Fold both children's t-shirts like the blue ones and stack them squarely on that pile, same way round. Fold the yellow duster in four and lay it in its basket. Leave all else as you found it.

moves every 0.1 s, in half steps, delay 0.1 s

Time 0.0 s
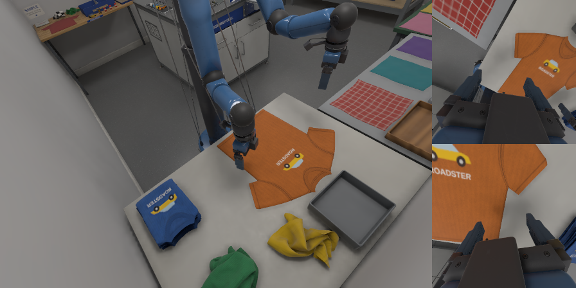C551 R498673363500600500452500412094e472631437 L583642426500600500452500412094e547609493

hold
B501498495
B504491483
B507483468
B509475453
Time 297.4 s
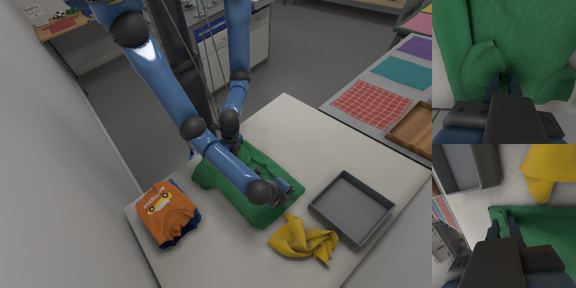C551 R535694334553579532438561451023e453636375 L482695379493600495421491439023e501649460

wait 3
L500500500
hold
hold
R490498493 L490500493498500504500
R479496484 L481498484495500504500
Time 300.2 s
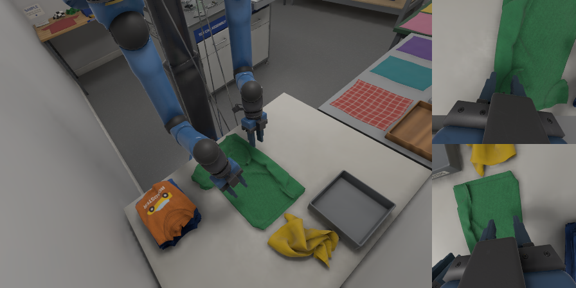C551 R489673330533594491425520437040e430650398 L512678384505597476421489440034e505652472

R468494535492502507500 L549492487503500495500
R471494539495502506503 L548494482505500496500
R472494542496502507500 L549492476505498496500
R470494545496502507500 L551492470505498496500
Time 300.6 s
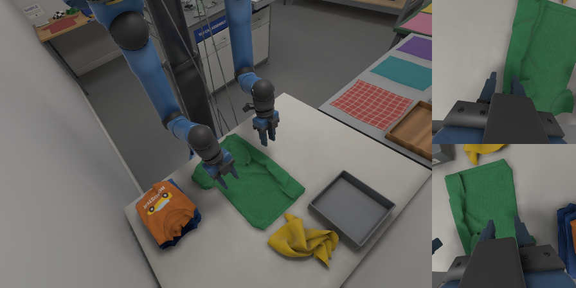C551 R482671339527595484423511437043e425652407 L524676382509597477421493439034e507651467

R470494550496500507500 L552494464506500497500
R473496551496500507500 L553494460505500498500
R476496551496502507500 L549494458504500497500
R480496548496502507503 L545496458504500497500
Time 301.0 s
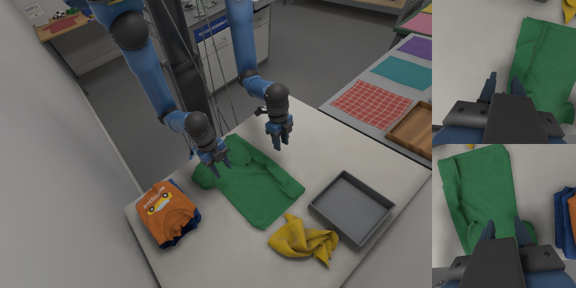C551 R475670350522596481422505438043e418652416 L535675373511598481421497438034e511648456

R484498539 L535498464504500497500
R489500530500500504500 L523498474
R493500517 L512498486
hold
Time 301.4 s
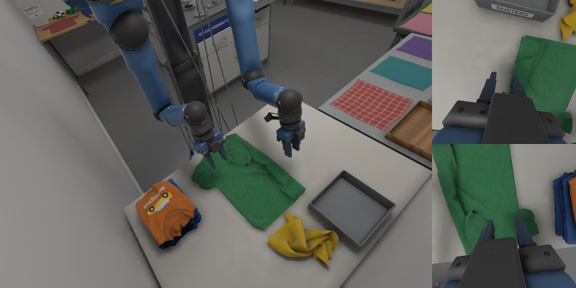C551 R472670358517596479421501438046e413651421 L543675365512598484421500439034e515645447

hold
hold
L500500500
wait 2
B500499500
B500493500
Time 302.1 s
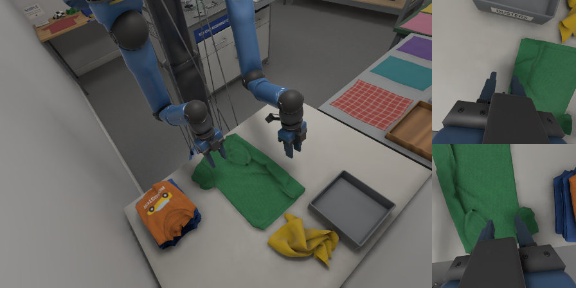C551 R472670359517596479421500438046e412651422 L543675365512598484421500438034e515645446

B500482500
B500470500
B500460500
B500453500
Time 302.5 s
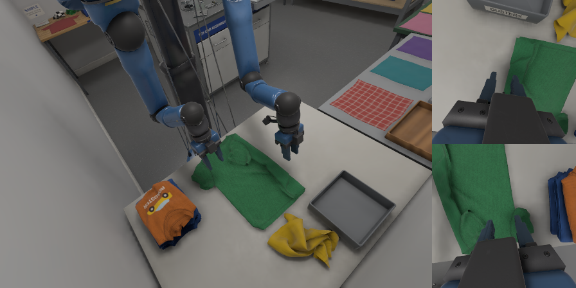C551 R467669355516596478421500438046e407651417 L539675361512598483421499438034e509645442

B500451500
B500452501
B500457501
B500464500
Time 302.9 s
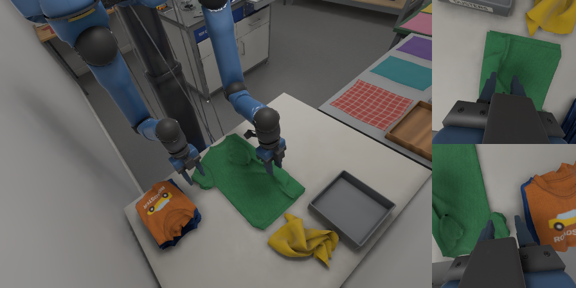C551 R449670341517596479421501438046e390651404 L520674347513598484421500438034e492645429

B500474500
B500486500
hold
hold
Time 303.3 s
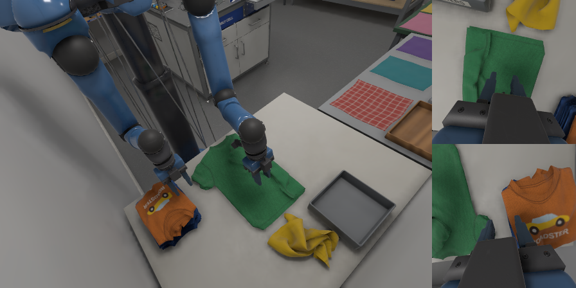C551 R439670333517596479421501438046e380651396 L511674339513598484421500438034e482645421

hold
hold
hold
hold
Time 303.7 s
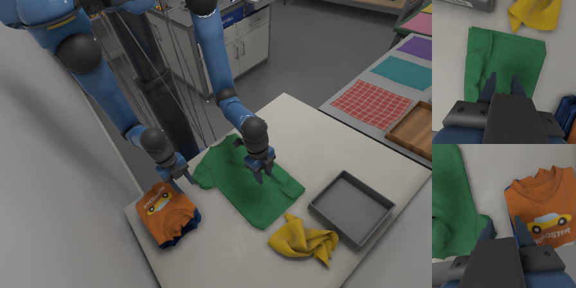C551 R440669335517596479421500438046e381651396 L512675340512598483421499438034e483645421

hold
hold
hold
hold
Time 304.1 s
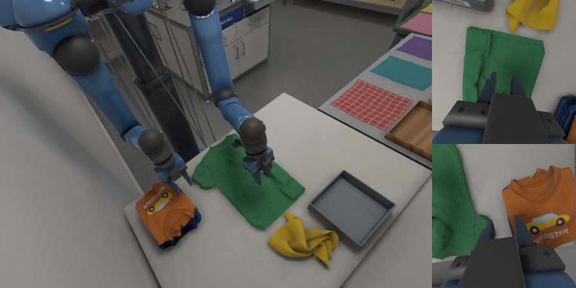C551 R439670334517596479421500438046e380651396 L511675339513598484421500438034e483645421

R502500505 L496500487
R502500513502500501500 L492502469502500501500
R506502519 L489506456504500500500
R509506523504500500497 L487510446506500501500
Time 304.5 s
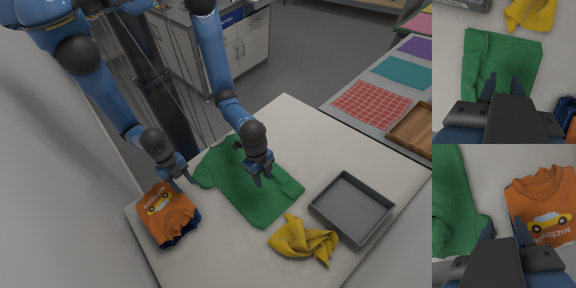C551 R440670335517596479421500438046e380651396 L511675336512598484421500438034e483643418

R508508527 L485514442506500501500
R508510529504500500500 L485516442504500500500
R508514529504498500500 L483518446504500502500
R506518528504498502496 L483520451505500503500
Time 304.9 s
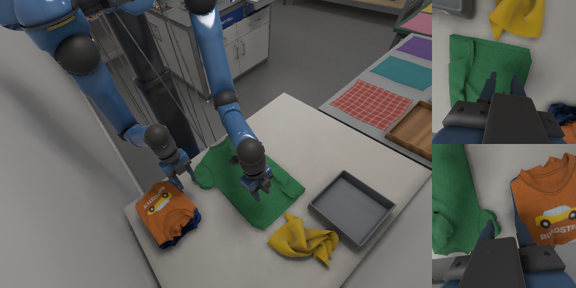C551 R442671341516597482421502438044e378651397 L507678324512599489421503438034e483637407

R506520528504500502500 L485522456506498501500
R505520525506500501500 L485524459504500500500
R503524524511500506500 L484526465504500502500
R503532524515500510500 L484528469504500502500
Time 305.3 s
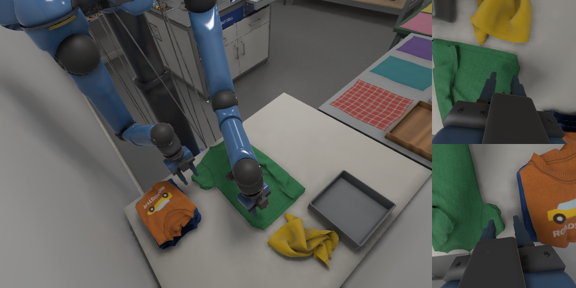C551 R443676347515598485422503438040e375651398 L504683314511599494422505438034e483629396

R504540522517498511500 L486530475503500504500
R503546520517498511500 L488530480503500504500
R501540516515500510500 L491526486
R499530511511500508500 L493520492501500503500
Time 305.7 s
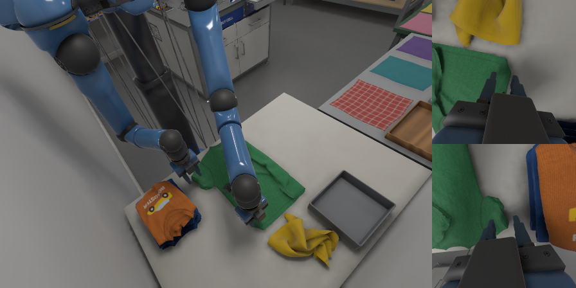C551 R444685352507600497422504438040e377651396 L500690308509600497422505438034e483622388

R499516506 L497510496
R499504502502500501500 L500502500500500500500
R499500502
hold
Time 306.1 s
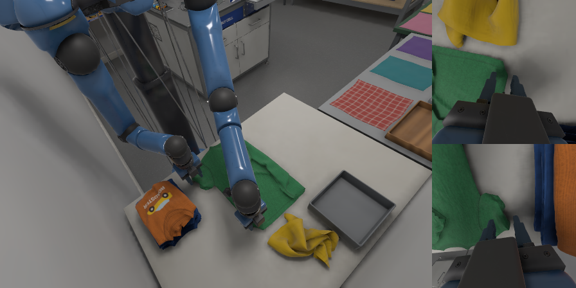C551 R444689353504600503422505438040e378651395 L499693307508600497422505438034e483619386

R500502500 L500502500
R501516503 L499512497
R500532504 L500522496
R500540504 L499522497
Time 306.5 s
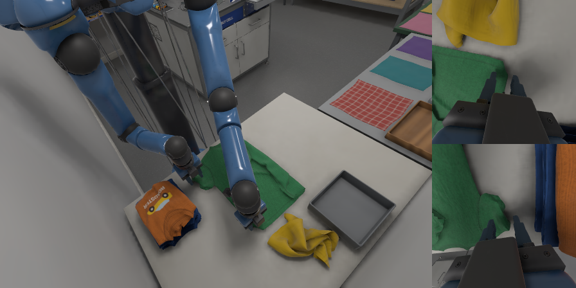C551 R444691354504600503422505438040e378651395 L499694307508600497422505438034e483618385

R500532504 L499516497
R499508502
R499492502
R500496500
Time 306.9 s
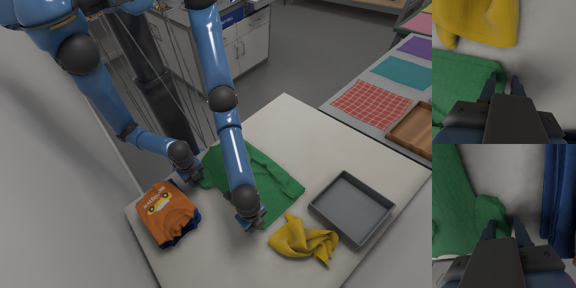C551 R444697354504600503422505438040e376651396 L499698306508600497422505438034e483615383

R500504500 L500502500
R500506500 L500504500
R499504502500500500495 L500504500500500500496
R501504503 L502506501
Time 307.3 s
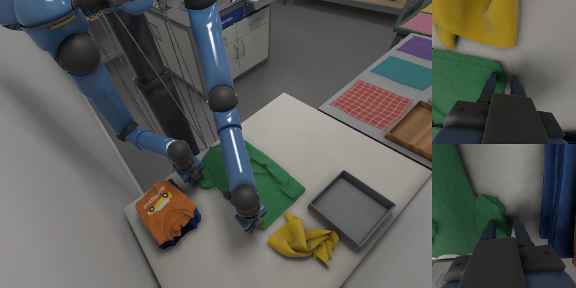C551 R444697354504600503422505438040e376651396 L499698306508600497422505438034e483615383

R505502503500500500490 L504506502500500500492
R505500503 L504504505
R504500505500500500485 L504504505500500500495
R504500505 L506504505
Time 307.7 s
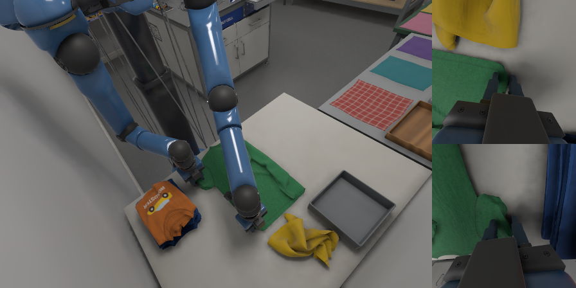C551 R445697355504600503422505438030e376651396 L500699306508600497422505438025e484614382

R505500503500500500493 L504506505500500500494
R505502503 L504506505
R505504503500500500496 L503506506500500500496
R505502503 L505506507
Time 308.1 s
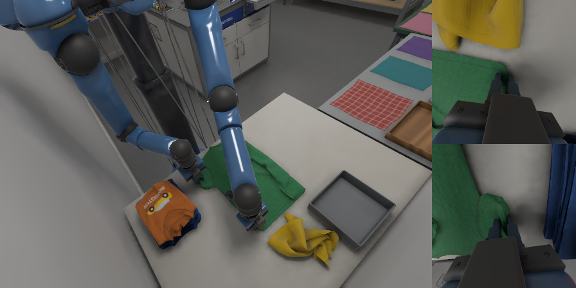C551 R446698356504600503422505438018e377651396 L501699307509600497422505438015e484616383

R505500503500500500495 L505508507502500501497
R504502505
R504504505500500500497 L504506505500500500497
R505502503 L505506507
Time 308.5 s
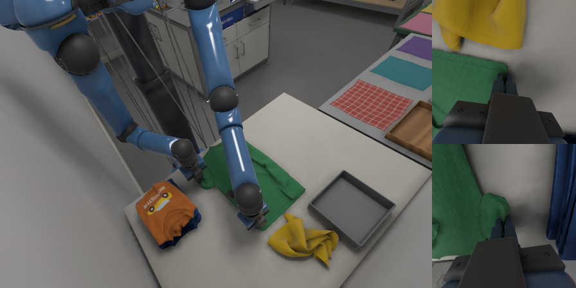C551 R447698357504600503421505438009e377651395 L501699307509600498421505438008e484616384

R505502503 L505506507
L504508505
R502502501
hold
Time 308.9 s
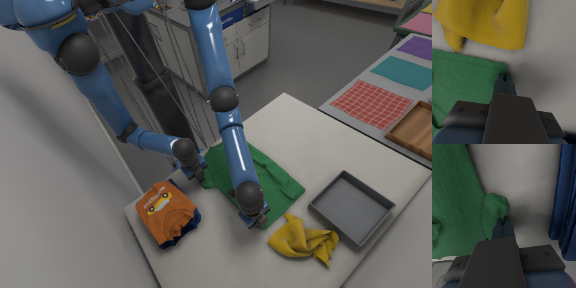C551 R448698357504600503422505438005e377651395 L502699308509600497422505438004e484618385

R501504498 L503506504
hold
R500504500
hold
